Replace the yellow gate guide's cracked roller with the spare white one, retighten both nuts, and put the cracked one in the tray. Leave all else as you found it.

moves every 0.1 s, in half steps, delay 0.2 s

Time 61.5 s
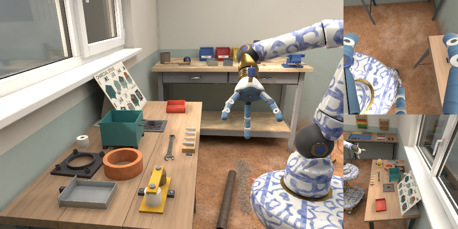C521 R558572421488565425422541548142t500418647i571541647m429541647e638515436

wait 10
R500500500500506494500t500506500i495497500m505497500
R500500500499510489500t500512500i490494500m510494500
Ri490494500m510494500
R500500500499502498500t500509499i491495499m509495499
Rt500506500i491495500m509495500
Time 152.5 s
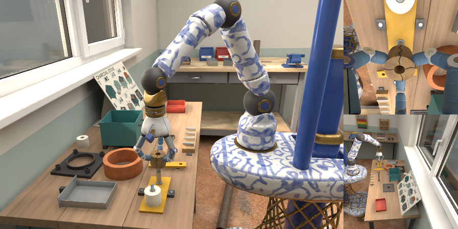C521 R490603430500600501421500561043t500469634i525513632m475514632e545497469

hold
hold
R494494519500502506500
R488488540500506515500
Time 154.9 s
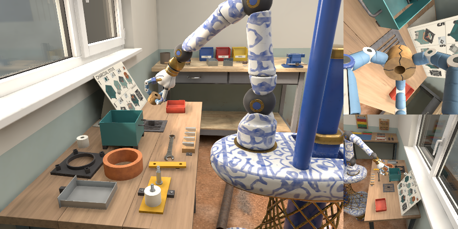C521 R483586535450582528474455585043t500469633i524514633m475514633e573490480

R531510612497516491500
R531512612491516489500
R531514612488518486500
R530516609486518485500
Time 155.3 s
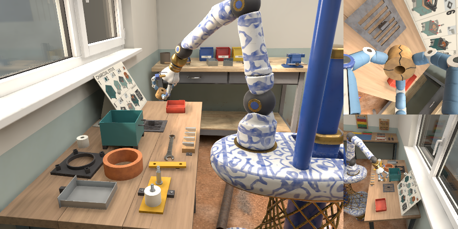C521 R490587559459585531482458589043t500469633i524514633m475514633e566492488

R530520609484518485500
R532522610481518482500
R530524609477518478500
R528524609475518478500i494496497m508496496
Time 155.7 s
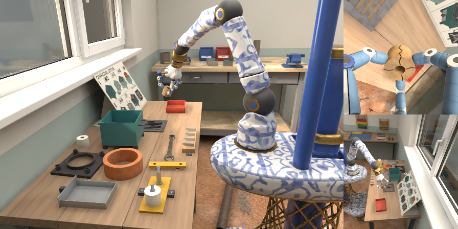C521 R498592585475594523491474596043t500469633i524514633m475514633e552501507

R525526604475518478500
R522528592477516478500
R518538572482512482500
R513546552488508486500
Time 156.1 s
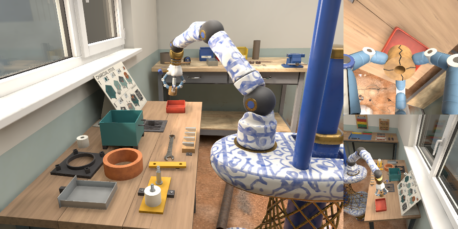C521 R504598606493600506500494600043t500469633i525514633m475514633e541522529

R506546529494504492500
R500540513499502498500
R499520502
R500506500
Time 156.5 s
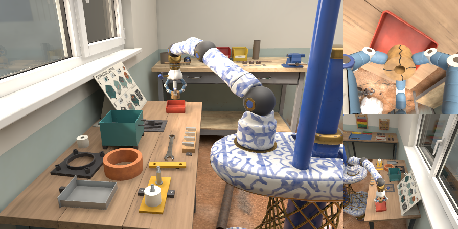C521 R506607613501600500504500600043t500469633i525514633m475514633e540537539

hold
hold
hold
hold
R498496499
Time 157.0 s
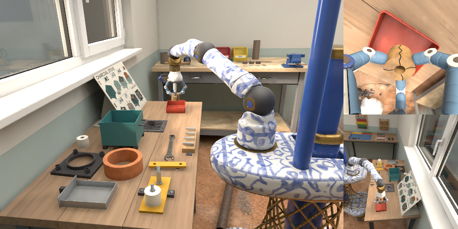C521 R506609613500600500504500600043t500469633i525514633m475514633e539538540

hold
hold
hold
R504516501
R506536502
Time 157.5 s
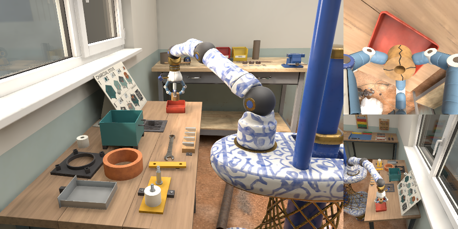C521 R506608613500600500504500600043t500469633i525514633m475514633e539538540

R506548502
R504550501
R502542501
R502532501
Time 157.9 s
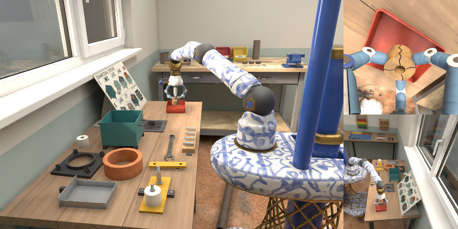C521 R507618614500600500504500600043t500469633i525514633m475514633e539540540

R502518501
R500512500
R500506500
hold
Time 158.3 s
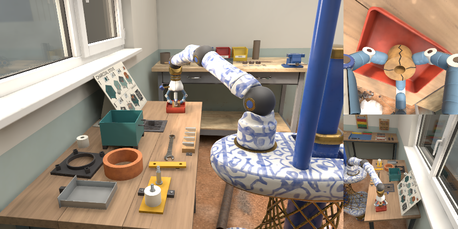C521 R507623614500600500504500600043t500469633i525514633m475514633e538542541

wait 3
R500502500
hold
hold
Rt500504499i495498498m505497498
Rt500501500i498499500m502499500
Rt500500501i501500500m499500500
R500498500t500499501i501500500m499501500
R500480500t500498503i502501500m499501500
R500456500i502501500m498501501
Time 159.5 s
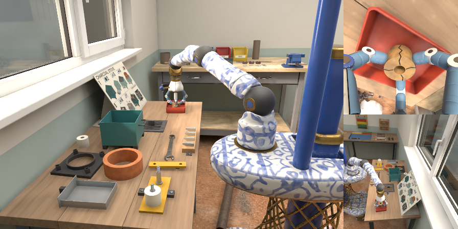C521 R507623614500600500504500600045t500468633i526514633m474515633e538542541

R499430496499498502500t500494507i506504506m494504507
R497416491501496502500t500496505i506504507
R486422469506492508500t500497503
R474438442510488514500t500499500
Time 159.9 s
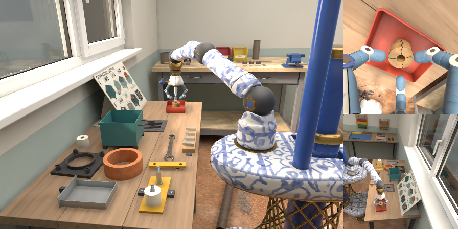C521 R507612613499600500503500600054t500464639i530516636m470517637e539539540

R463452416515482519500t500498500
R455460401518476522500t500500499
R453464394520474523500
R453466392523476522500
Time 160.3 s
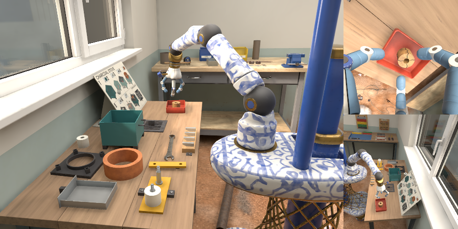C521 R500600600488599509493490599060t500462640i533519640m467519640e542519527

R451466391523478522500
R451468393523478520500
R450470395524478518500
R448474394523478513500
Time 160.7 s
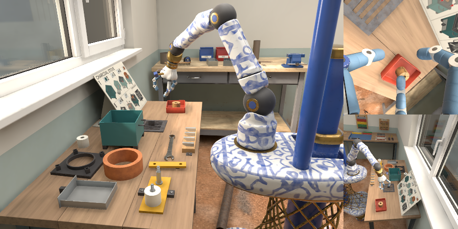C521 R488592575467591524478468592060t500463639i533519640m467519640e553499502

R446476394522478511500
R444478395520480508500
R441482397519482506500
R440486396518482501500
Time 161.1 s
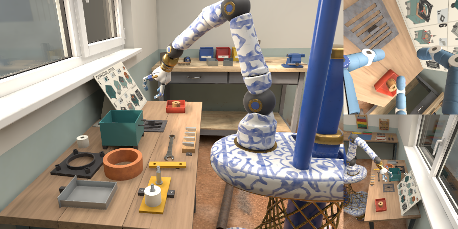C521 R478587556456584532469452582060t500463639i533519640m467519640e558494491

R438488395515482498500
R435492397514482496500
R435496399512484493500
R435498399511484493500
